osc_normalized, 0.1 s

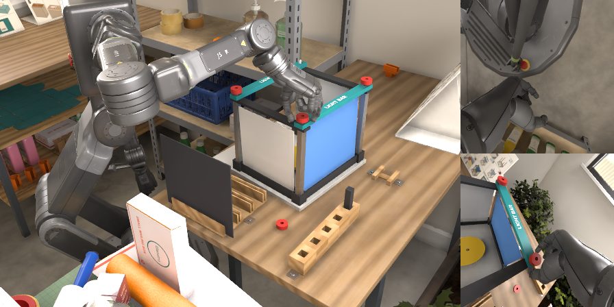R 379 -483 1068, 1 -2 -100, 90 -44 1, 22, tips 15 21 124, 15 72 125, 6 43 74, -10 40 66, -22 39 60. L 55 309 388, 14 72 -68, -8 69 72, 27, tips 15 -17 124, 15 -76 126, 7 -44 74, -10 -40 66, -21 -39 59. Base. Camera -69 -1364 1629, 24 79 -56, 95 -32 -5

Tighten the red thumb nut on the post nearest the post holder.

[0.000, 0.000, 0.000, 0.000, 0.005, 0.145, 0.76, 0.006, 0.044, -0.012, 0.006, -0.044, -0.012, 0.001, -0.002, -0.007, 0.000, 0.001, -0.006, 0.000, 0.000, 0.000, 0.000, 0.000, 0.000, 0.000, 0.000, 0.000, 0.44, 0.000, 0.000, 0.000, 0.000, 0.000, 0.000, 0.000, 0.000, 0.000, 0.000, 0.000, 0.000, 0.000, 0.000, 0.000, 0.000, 0.000, 0.000]
